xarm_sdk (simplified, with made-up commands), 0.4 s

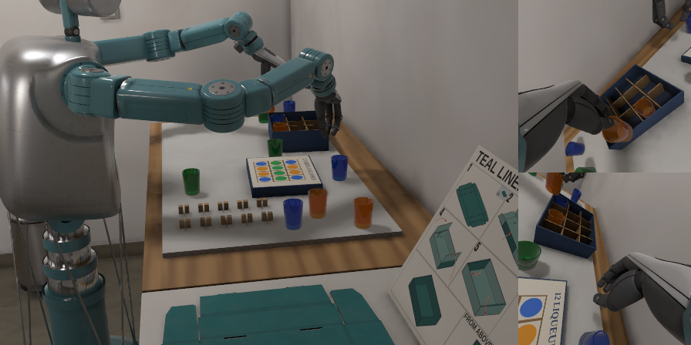R 663 -261 114, -1 0 -100, 81 59 -1, 14, tips 15 33 124, 21 61 125, 4 62 125. L 654 53 155, -4 1 -100, -93 36 4, 0, tips 15 -40 124, 21 -52 125, 4 -52 125. Base. Camera -140 -1726 613, 36 87 -34, 92 -39 -3
right.set_servo_cartesian([662.6, -261.1, 114.5, -179.3, -0.5, 126.0])
right.set_gripper_position(121)
right.move_thumb(14.8, 32.6, 124.0)
right.move_index(20.7, 61.1, 125.0)
right.move_middle(3.6, 61.5, 125.5)
left.set_servo_cartesian([654.4, 53.2, 155.0, 178.0, -0.4, -111.2])
left.set_gripper_position(0)
left.move_thumb(14.9, -40.3, 123.8)
left.move_index(20.7, -52.4, 125.0)
left.move_middle(4.0, -52.1, 124.9)
base.move(0.0, 0.0, 0.0)

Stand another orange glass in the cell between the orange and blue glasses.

right.set_servo_cartesian([663.4, -329.7, 102.4, -180.1, -0.3, 128.5])
right.set_gripper_position(124)
right.move_thumb(14.9, 32.9, 124.0)
right.move_index(20.6, 61.2, 124.9)
right.move_middle(3.6, 61.6, 125.4)
left.set_servo_cartesian([676.3, 27.8, 144.7, 178.3, -0.3, -111.1])
left.move_thumb(16.3, -53.0, 119.2)
left.move_index(20.1, -43.8, 121.5)
left.move_middle(4.3, -48.2, 123.2)
